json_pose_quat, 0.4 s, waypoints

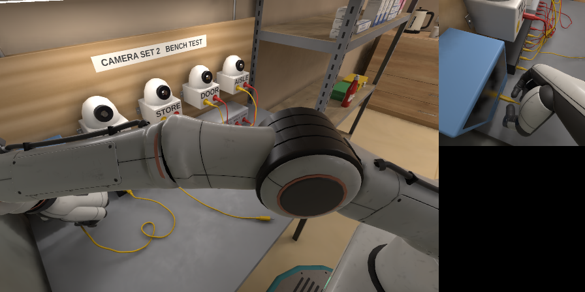R 732 449 871, 43 34 -84, 0 -93 -37, 9, tips 24 45 155, 25 88 156, 9 63 100, -14 58 86, -31 56 78. Base. Camera 240 401 1344, 55 -55 -63, -71 -71 0
{"arm": {"position": [0.732, 0.449, 0.871], "rotation": [0.186, -0.957, 0.040, -0.218], "gripper": 0.009, "thumb": [0.024, 0.045, 0.155], "index": [0.025, 0.088, 0.156], "middle": [0.009, 0.063, 0.100], "ring": [-0.014, 0.058, 0.086], "little": [-0.031, 0.056, 0.078]}, "base": [0.000, 0.000, 0.000]}

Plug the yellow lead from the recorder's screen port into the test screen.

{"arm": {"position": [0.732, 0.449, 0.870], "rotation": [0.185, -0.957, 0.039, -0.221], "gripper": 0.001, "thumb": [0.024, 0.050, 0.155], "index": [0.025, 0.083, 0.156], "middle": [0.009, 0.062, 0.106], "ring": [-0.014, 0.057, 0.094], "little": [-0.030, 0.056, 0.084]}}
